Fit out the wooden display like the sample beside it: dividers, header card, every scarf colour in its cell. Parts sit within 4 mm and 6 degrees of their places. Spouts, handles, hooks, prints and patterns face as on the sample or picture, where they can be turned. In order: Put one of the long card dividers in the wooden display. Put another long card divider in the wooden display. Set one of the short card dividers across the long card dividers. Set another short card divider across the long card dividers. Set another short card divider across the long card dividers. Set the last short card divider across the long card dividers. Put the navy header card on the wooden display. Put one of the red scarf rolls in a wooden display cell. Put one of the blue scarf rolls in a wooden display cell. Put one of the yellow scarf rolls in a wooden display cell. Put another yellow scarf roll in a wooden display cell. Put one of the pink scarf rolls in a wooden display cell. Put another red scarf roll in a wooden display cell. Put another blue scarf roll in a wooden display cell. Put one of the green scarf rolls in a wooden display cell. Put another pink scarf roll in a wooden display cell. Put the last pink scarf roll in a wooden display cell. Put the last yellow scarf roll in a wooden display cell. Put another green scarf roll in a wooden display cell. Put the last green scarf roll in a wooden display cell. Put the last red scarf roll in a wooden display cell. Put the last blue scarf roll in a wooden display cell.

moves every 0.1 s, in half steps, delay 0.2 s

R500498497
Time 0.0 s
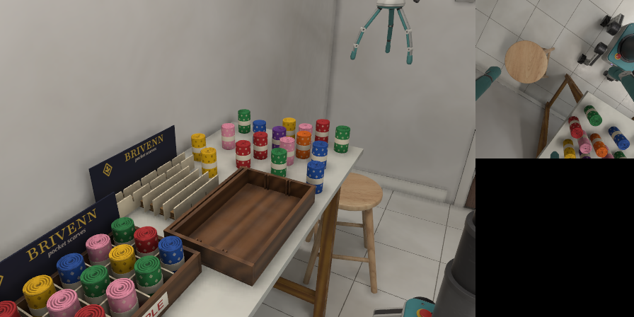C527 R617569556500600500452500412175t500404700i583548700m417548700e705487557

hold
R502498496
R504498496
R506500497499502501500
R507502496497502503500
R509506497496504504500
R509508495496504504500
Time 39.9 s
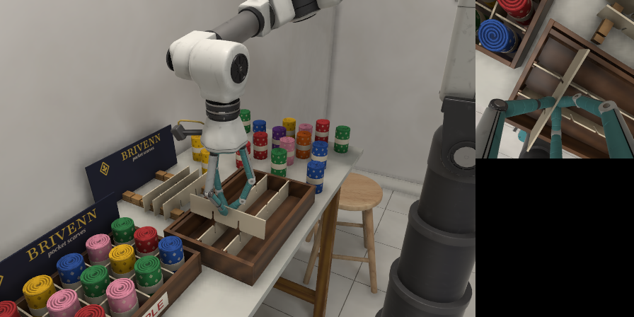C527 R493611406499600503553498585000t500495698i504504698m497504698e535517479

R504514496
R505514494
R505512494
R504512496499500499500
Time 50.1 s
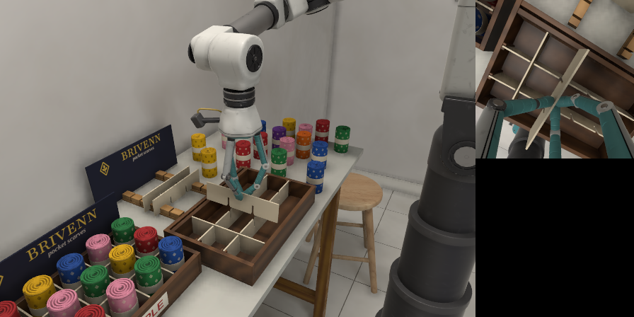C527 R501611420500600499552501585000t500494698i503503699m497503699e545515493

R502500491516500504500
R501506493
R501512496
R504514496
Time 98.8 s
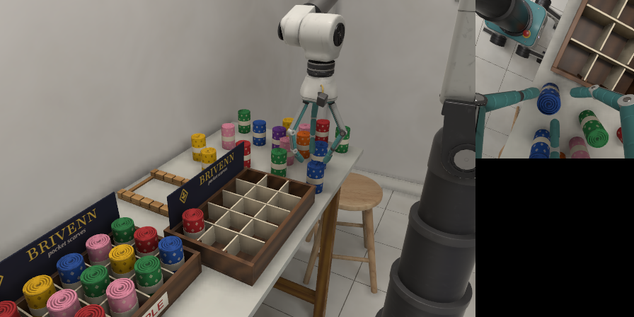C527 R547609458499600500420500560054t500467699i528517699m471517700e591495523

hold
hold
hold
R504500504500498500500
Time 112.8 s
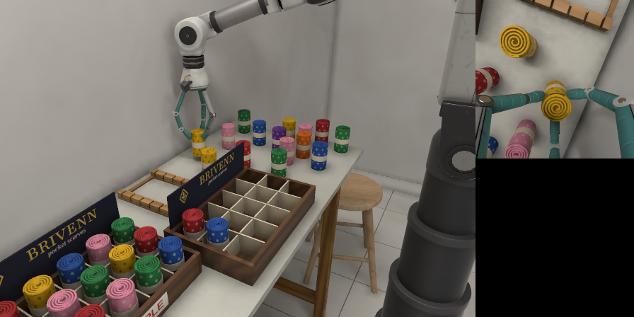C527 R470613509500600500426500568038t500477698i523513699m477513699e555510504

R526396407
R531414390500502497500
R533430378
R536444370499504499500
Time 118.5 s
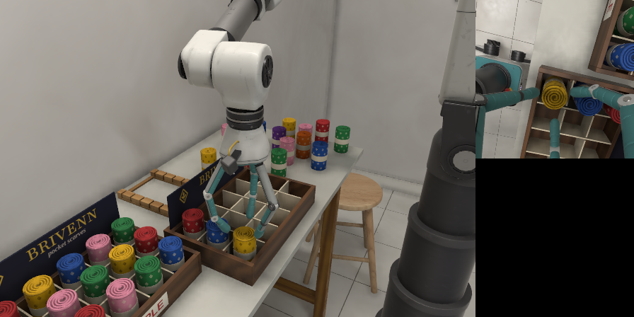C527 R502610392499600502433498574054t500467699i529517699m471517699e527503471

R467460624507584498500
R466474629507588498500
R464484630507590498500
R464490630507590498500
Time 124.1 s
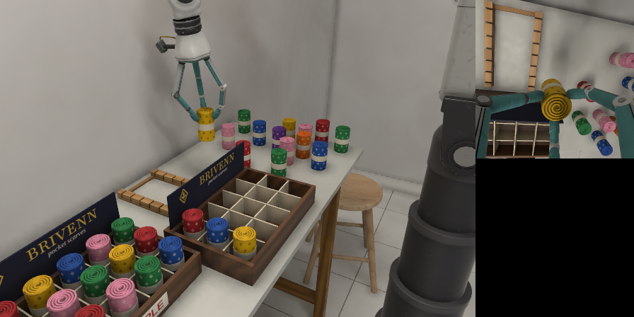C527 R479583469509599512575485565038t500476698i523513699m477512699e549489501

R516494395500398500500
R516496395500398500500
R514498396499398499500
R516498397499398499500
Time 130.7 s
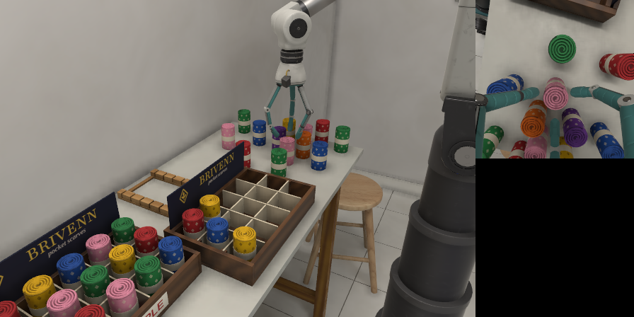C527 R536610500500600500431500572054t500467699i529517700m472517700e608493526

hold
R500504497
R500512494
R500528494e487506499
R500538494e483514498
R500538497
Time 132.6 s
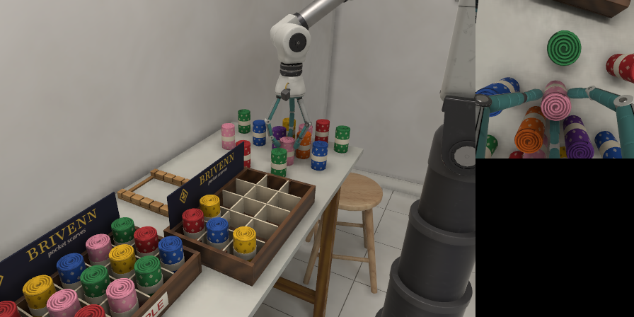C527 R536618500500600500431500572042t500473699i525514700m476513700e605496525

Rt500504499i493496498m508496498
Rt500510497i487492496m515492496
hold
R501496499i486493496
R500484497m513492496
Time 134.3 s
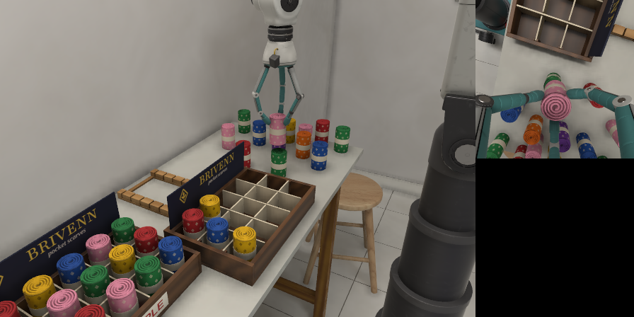C527 R525593479501600500429500570038t500476699i523513699m477512699e592485523

R445498368t500512497m519491494
R448500368499494501500
R448502368
R449504369499494501500e394514429
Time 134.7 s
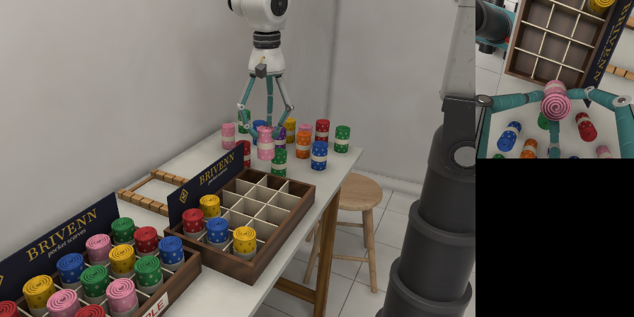C527 R516593457501600500426500568038t500476699i523513699m477513699e571485516

R450508372e398516422
R450514375499494501500e403516419
R453522377
R456530389499496501500
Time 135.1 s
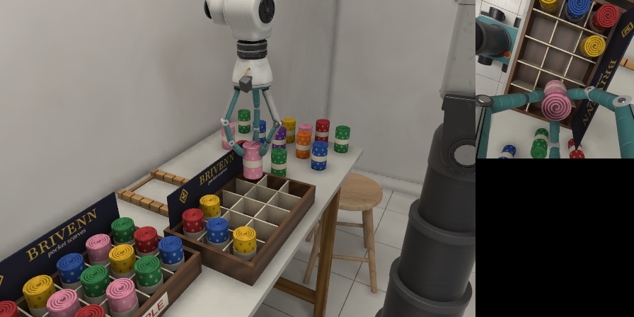C527 R507593436501600500424500565038t500476699i523513699m478513699e552488504

R464538404499496501500
R475542433
R486538460
R495526482
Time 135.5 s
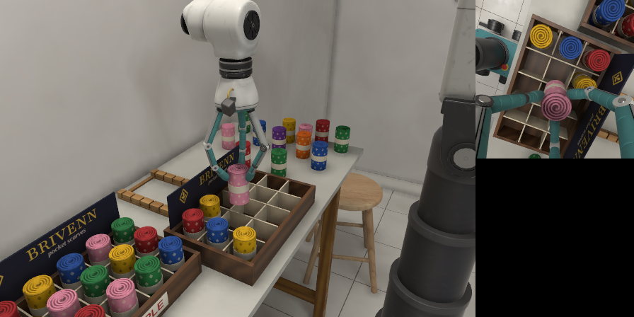C527 R500597419501600500423501564038t500476699i523513699m478513699e538492489

hold
hold
hold
hold
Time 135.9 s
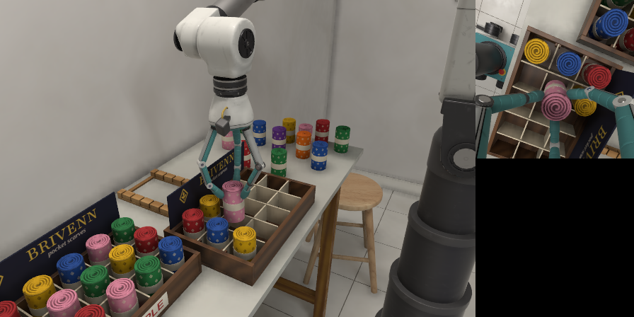C527 R497603412500600500422501563038t500476699i523513699m478513699e535496485

R501512499504500501500
R501528499506500503500
R501552499
R500566497504500501500
R500564497
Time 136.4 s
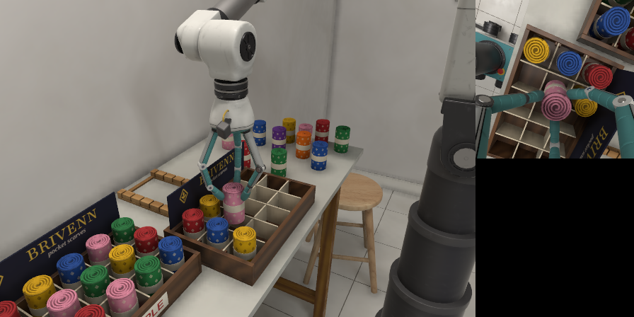C527 R497605412500600500422500563038t500476699i523513699m478513699e534497484

R500548497
R500526497
R503512497
hold
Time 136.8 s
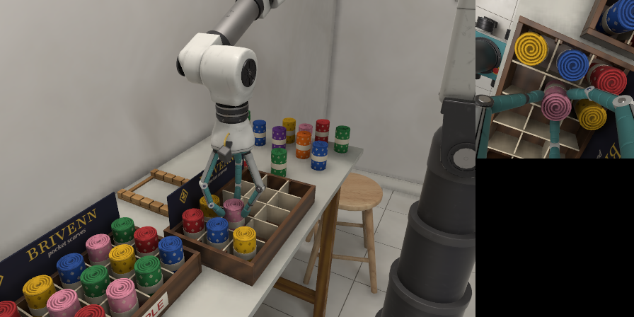C527 R497615412499600502422498563038t500476699i523513699m478513699e533503482

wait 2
Rt500508498i486493496m515492495
Rt500503500i495498499m505497499
Rt500499500i501500500m499500500
Rt500499500i501501500m499501500
Rt500498500i501501500m499501500
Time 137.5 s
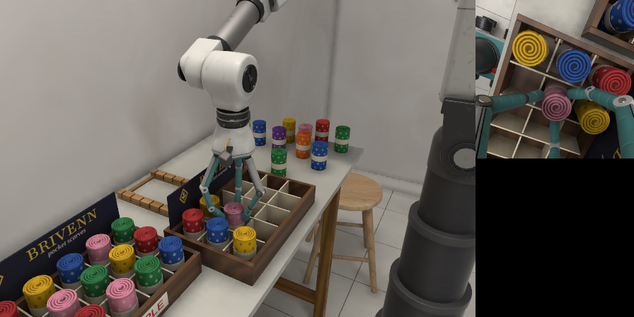C527 R497617412499600503422498563040t500476699i524514699m476513700e533504481

Rt500498500i502501500m499501500
Rt500494500i505502500m495503500
R500498497t500494500i504502500m496502500
Rt500495500i502501500
hold
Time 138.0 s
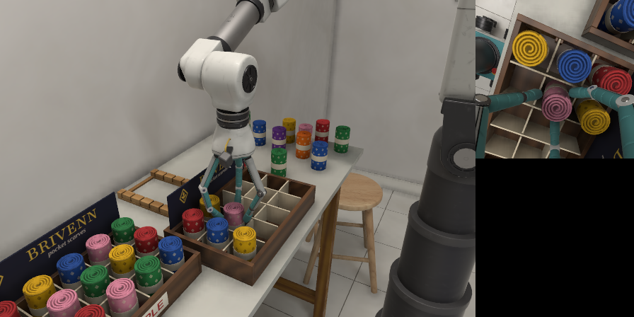C527 R497617412499600503422498563050t500470699i528516699m472516700e533504481

R500496497
R500486497
R501470499
R502444507500504500500
R502420518500512500500
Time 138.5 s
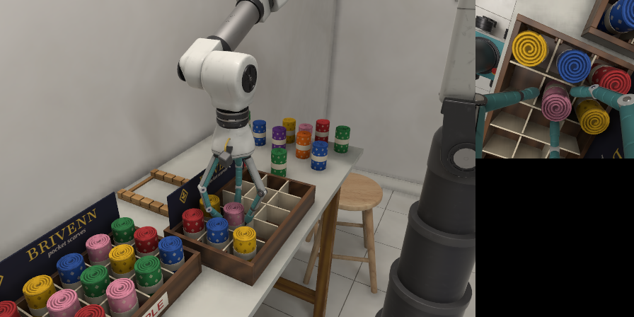C527 R497617412499600503422498563054t500467699i529517699m471516700e533504481

R503410549500528500500
R505412578500546500500
R507430607500560500500
R508448621500570500500
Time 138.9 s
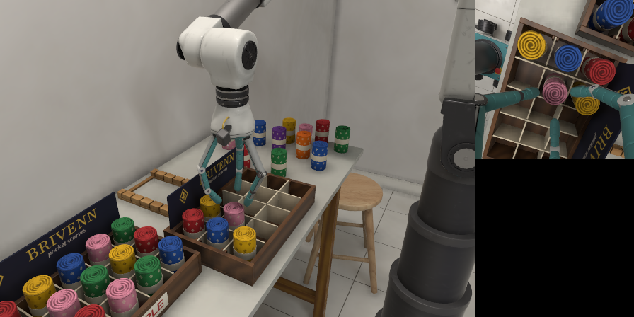C527 R497606415499600502426498567054t500467699i529517699m471516700e535497486

R511468630499574499500e583472584
R511480633499578499500
R510488634500578500500
R508494636500578500500
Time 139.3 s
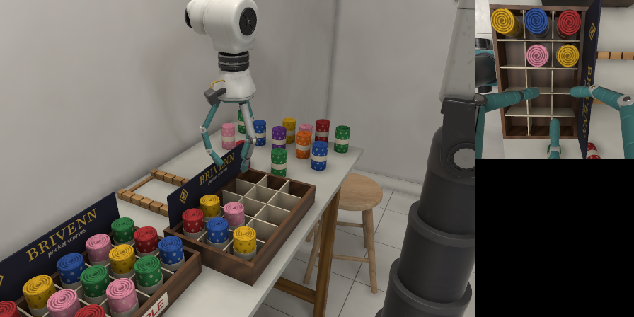C527 R498596434500600502456498590054t500467699i529517699m471516700e547491500

R510498634500578500500
R510502634500576500500
R509506631500576500500
R509512628500574500500
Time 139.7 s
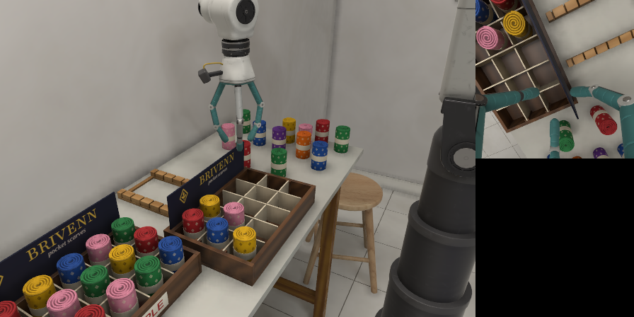C527 R500595457501600501499499600054t500467699i529517699m471516700e562489511

R509522623500572500500e561512529
R509534617500566500500e550514522
R507550599501558501500e536524514
R506562579501546501500
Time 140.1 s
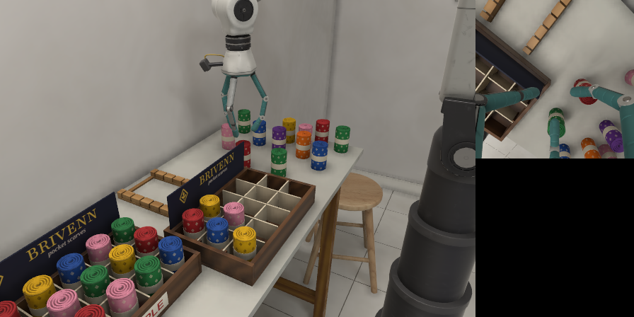C527 R501597477501600500536500593054t500467699i529517699m471516700e574491517

R505558548501530501500
R502546524
R502526507
hold
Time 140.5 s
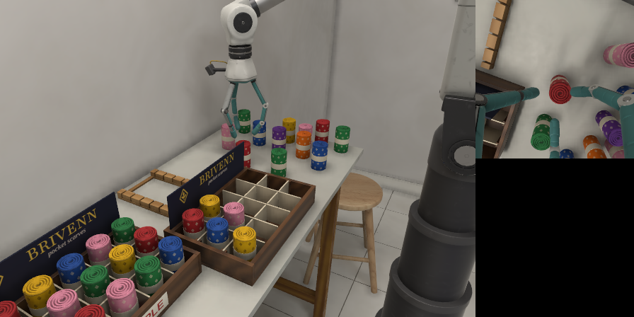C527 R503607494501600499566500575054t500467699i529517699m471516700e578495519

hold
R500498497500500500500
hold
hold
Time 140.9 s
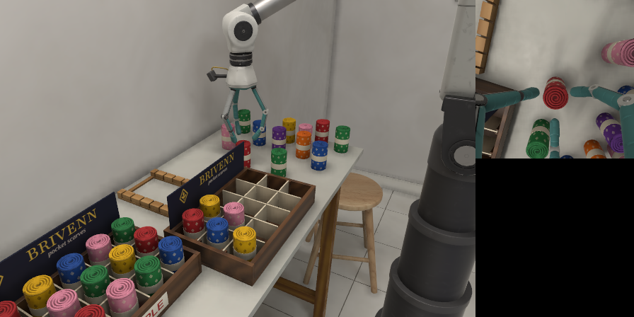C527 R503610496500600500567500574054t500467699i529517699m471516700e578497519

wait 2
R500504497
R500514497
R500528497
R500538497501500501500
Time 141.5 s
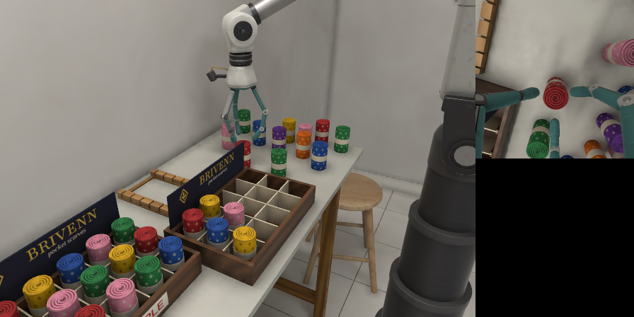C527 R503610496501600500567500574054t500467699i529517699m471516700e578497519

R503538497
R503530497
hold
hold
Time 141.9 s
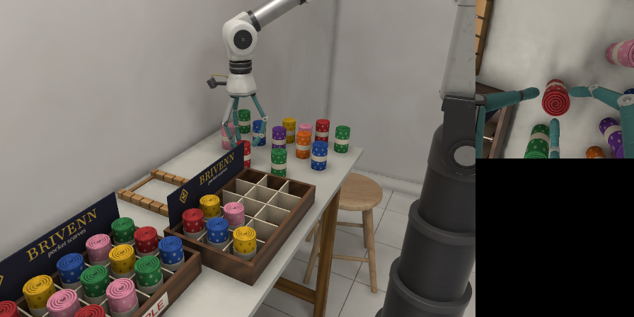C527 R502616496500600500567500574054t500467699i529517699m471516700e577500518

R500500497
hold
hold
hold
Rt500502501i498499500m503498500
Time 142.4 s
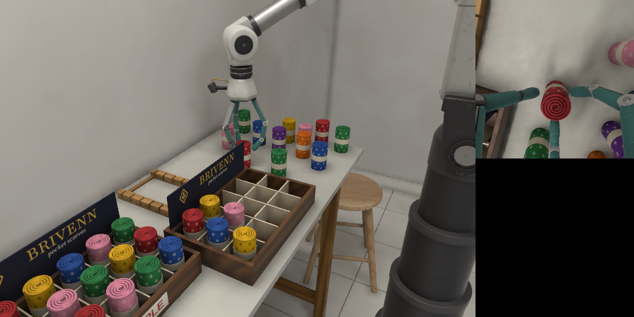C527 R502618496500600500567500574054t500467699i529517699m471516700e577502518

Rt500504501i496498500m505497500
Rt500504500i496498500m505497500
Rt500506500i496498500m505497500
Rt500506500i496498500m505497500
Rt500505500i496498500m501500500
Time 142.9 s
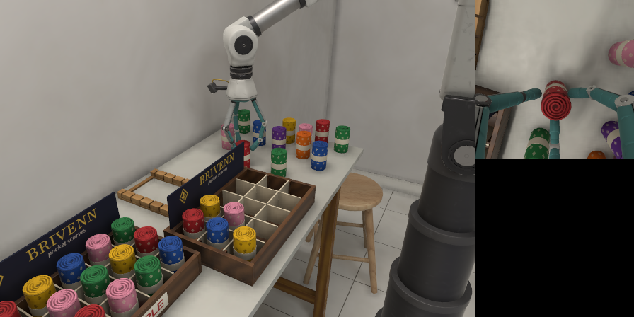C527 R502618496500600500567500574044t500471700i525515699m476514700e577502518

Rt500503499i496498499m505498499
Rt500507497i490494497m512493496
Rt500512496i483490495m518489494
Rt500514496i481490494m519489493
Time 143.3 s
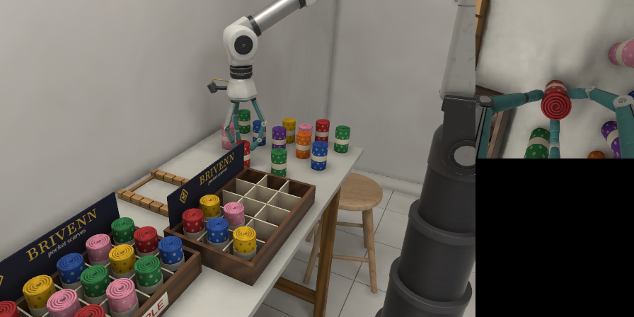C527 R502618496500600500567500574040t500475700i524514700m477513700e577502518

R501496496t500513497
R501484496
R501470496
R507442487500494500500
R516422471500486500500
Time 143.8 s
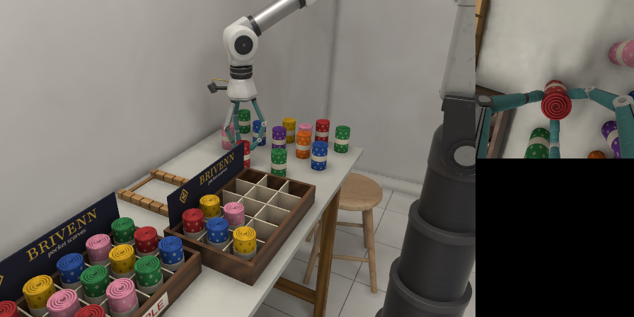C527 R503618495500600500567500574038t500476699i524514699m478512699e577501518

R530416441500468500500e522452512
R545428410500452500500e514454508
R553454386500440500500
R556474375499434499500
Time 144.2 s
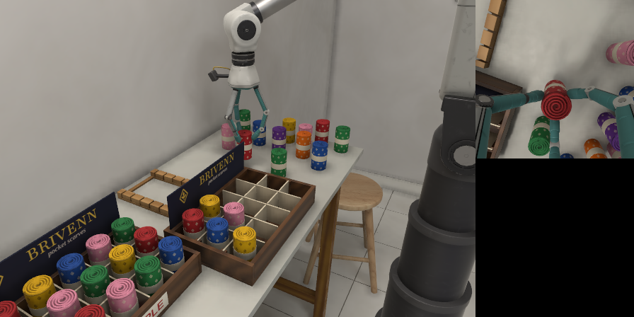C527 R504608492500600500562500578038t500476699i524514699m478512699e580496520

R544490367500430497500
R530496362500428497500
R514498358500428500500
R503498356499430499500
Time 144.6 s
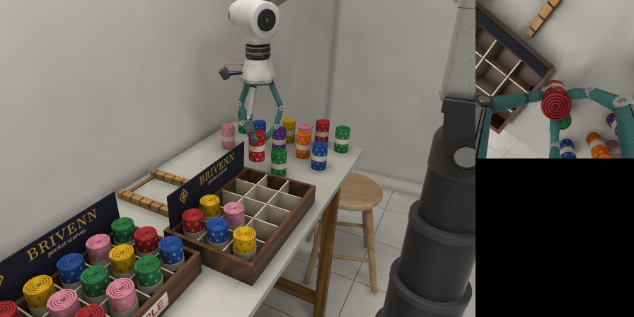C527 R513602473500600500530500595038t500476699i524514699m478512699e578491519

R496498357499430499500e406506446
R492498359499430499500e401506436
R489498359500432500500e401502430
R489500362499432501500
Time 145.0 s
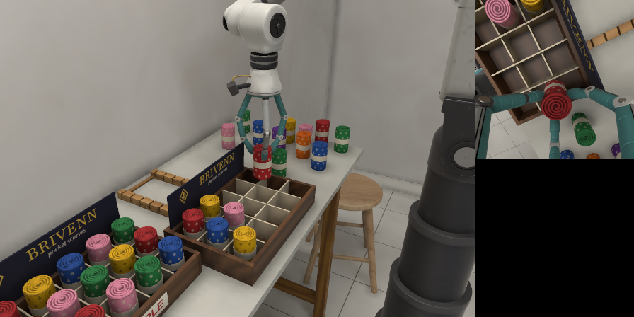C527 R514602452500600500495500600038t500476699i524514699m478512699e564492512

R489500365499434501500
R489500367499436501500t500512497i480491494m519490494
R489502376500440500500
R491504389500446500500
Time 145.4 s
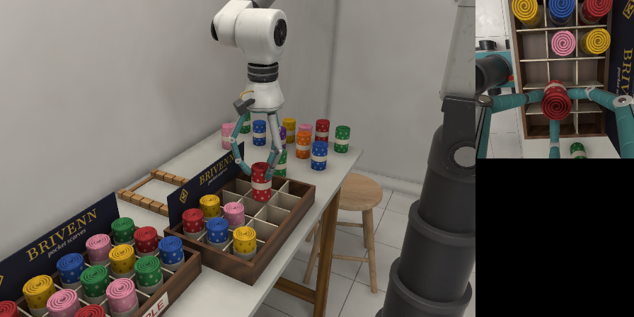C527 R513602430500600500456500590038t500476699i524514699m478512699e547493499

R492504414500458500500
R496506439499472501500
R499504466499484501500
hold
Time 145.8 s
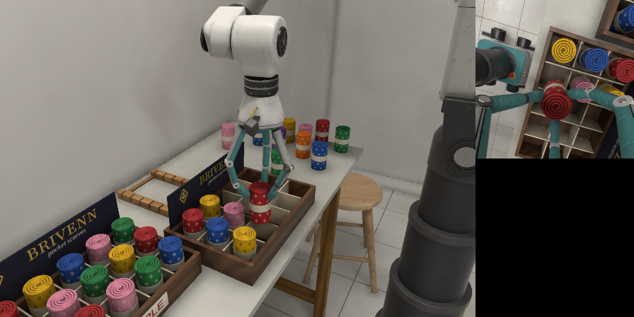C527 R510603408500600500427500568038t500476699i524514699m478512699e535495486

hold
R501498499
hold
hold
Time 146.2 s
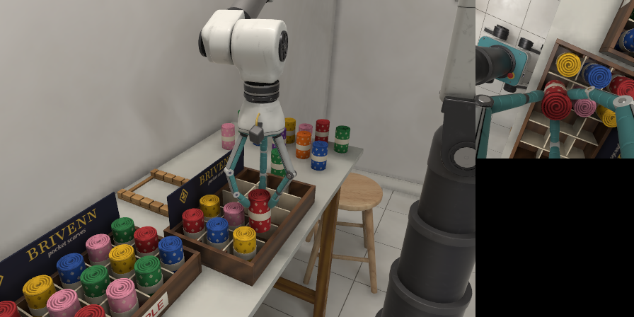C527 R510604404500600500422500563038t500476699i524514699m478512699e533496483

hold
hold
R499500499
hold
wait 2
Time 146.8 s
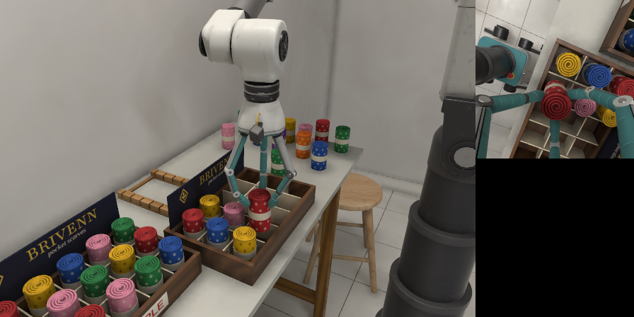C527 R510604404500600499422500563038t500476699i524514699m478512699e533496483

R501512499
R503528500500498500500
R503552500
R501566499
R501564499501498501500i480491493m519491494
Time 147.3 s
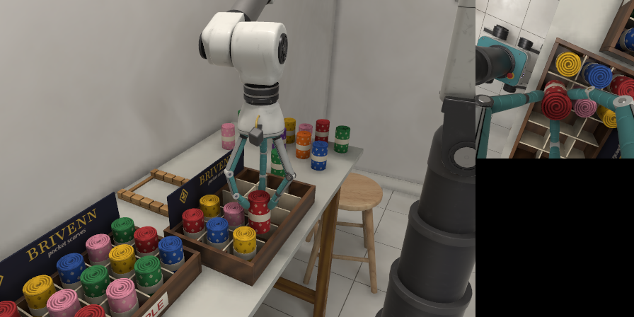C527 R510605404500600499422500562038t500476699i524514699m478512699e533498483

R503548497
R503528497
R501512496500500500500
R500502497
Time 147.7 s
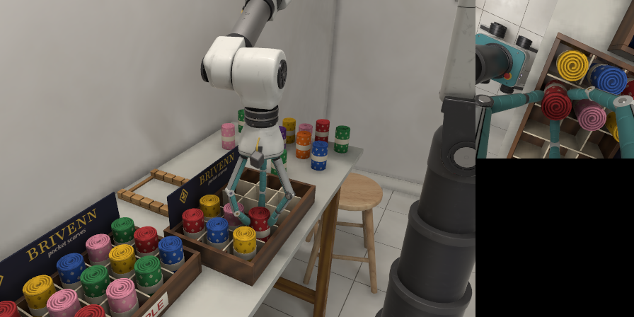C527 R510616405500600500421500562038t500476699i523514699m478512699e533504481

hold
hold
Rt500506499i490495498m510496498
Rt500500501i500500501m500500501
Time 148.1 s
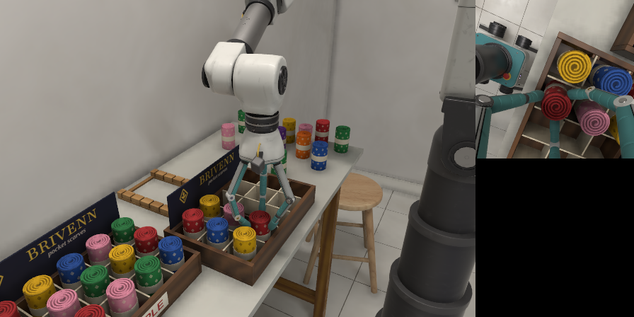C527 R510617405500600500421500561038t500476699i523514699m478512699e533505481

Rt500499500i501501500m499500500
Rt500499499i501501499m499501499
Rt500498499i501501499m499501499
Rt500497500i502501500m498501500
Rt500494500i504503500m495503500
Ri503502500
Rt500497500
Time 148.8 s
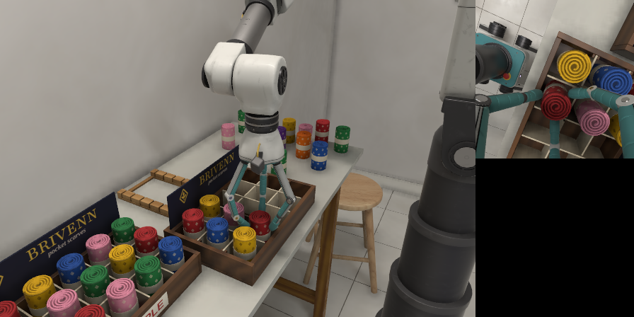C527 R510617405500600500421500562044t500472699i526515699m476514699e533505481

Rt500499501i500500501
R500492497t500499501
R500482497
R501458499e500468508
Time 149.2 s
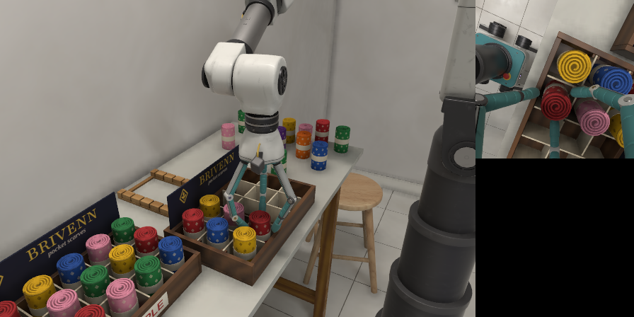C527 R510617405500600500421500562054t500467699i529517699m471516699e533505481

R503430500
R514420521501502501500
R533434555503506503500
R553460590503510503500
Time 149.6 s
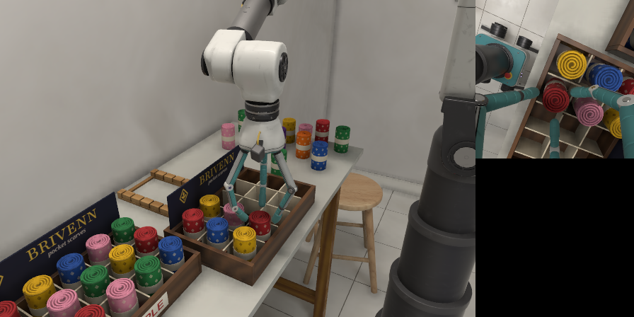C527 R510610405499600500421500562054t500467700i529517700m471516699e533501482

R565482609504512504500
R568492615504512504500
R570498616506512503500
R568498615506512503500e598474585
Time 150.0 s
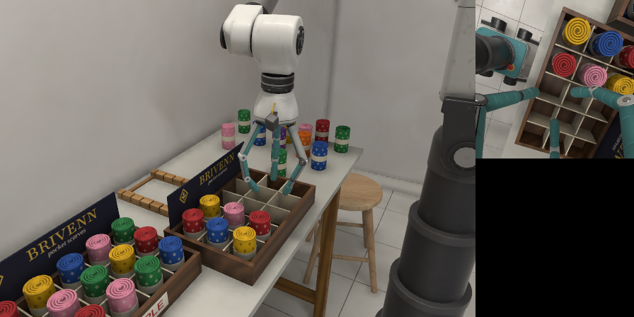C527 R518603419497600501425497566054t500467700i529517700m471516699e541493493

R568500615506514503500e608474581
R567498613504514504500e618474576
R567498613504514504500e628476574
R568500615504512504500e643484569
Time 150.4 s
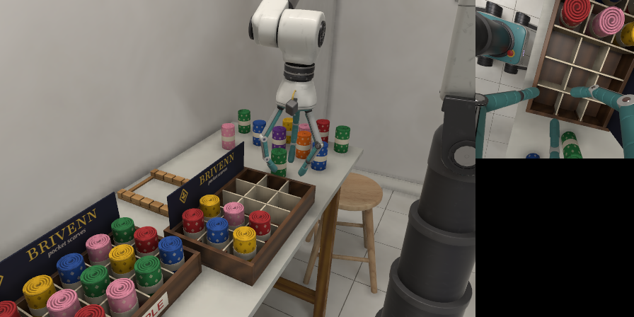C527 R529603439495600504430494571054t500467700i529517700m471516699e557489508

R567498613504512504500e661504564
R565504612506512503500e669516556
R565502609506512503500e683528544
R565504609506512503500e682526527
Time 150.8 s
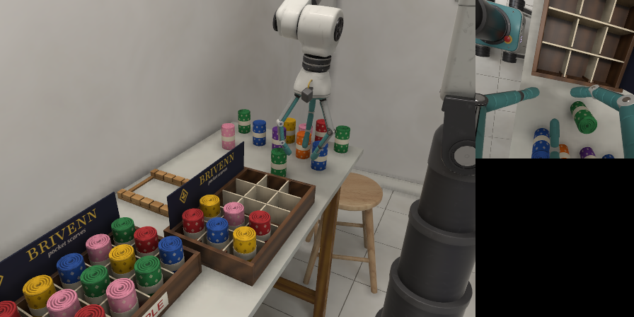C527 R540604459493600506435491576054t500467700i529517700m471516699e580486520

R564510608506512503500e685532515
R561514602504512504500e671526500
R556520595504510504500e650518491
R546524577504508504500
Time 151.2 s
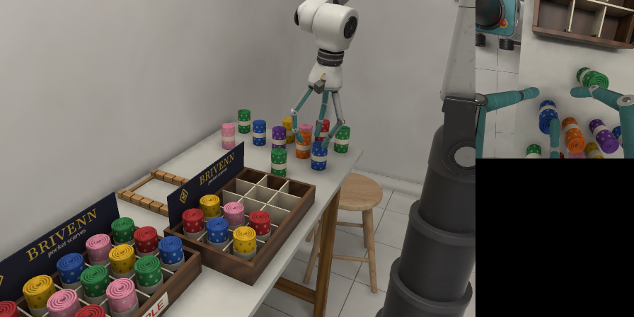C527 R551605478491599509441488580054t500467700i529517700m471516699e610491526

R530526553504506501500
R517522526
hold
hold
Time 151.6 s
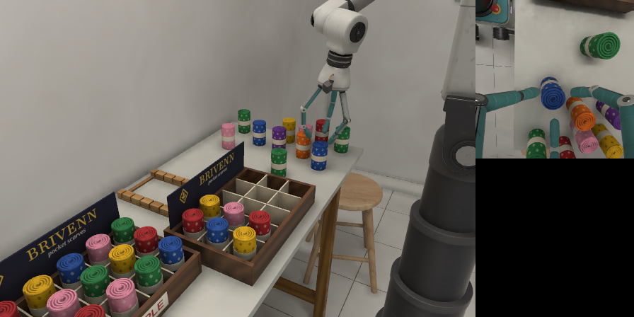C527 R558609491490599511445485582054t500467700i529517700m471516699e629493524

hold
hold
R500498497
hold
hold
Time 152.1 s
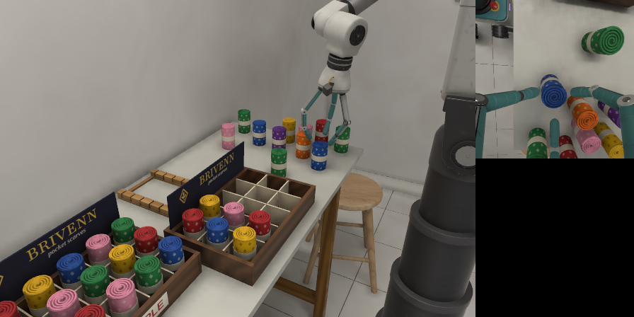C527 R559610492490599512445485582054t500467700i529517700m471516699e630494524

R498498496
hold
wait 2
R500504497
R501514496501502501500
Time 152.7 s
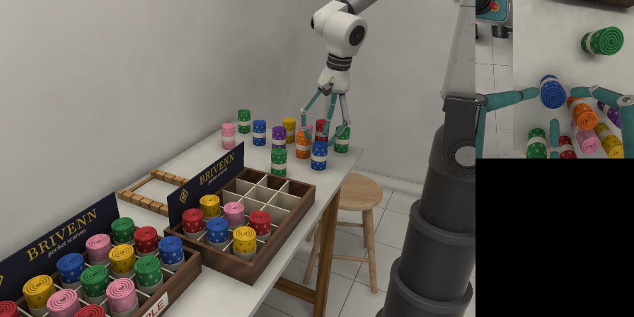C527 R558610492490599512445485582054t500467700i529517700m471516699e630494524

R501528496
R501538496499504501500
R500538497e499522499
R500530497500502500500e504524498
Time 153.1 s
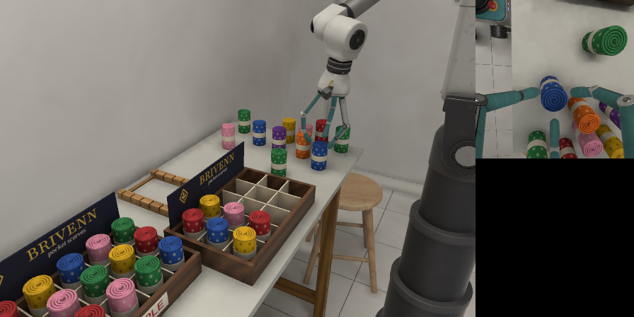C527 R558613491490599512446484583054t500467700i529517700m471516699e628495525

R501516496e508514500
hold
hold
hold
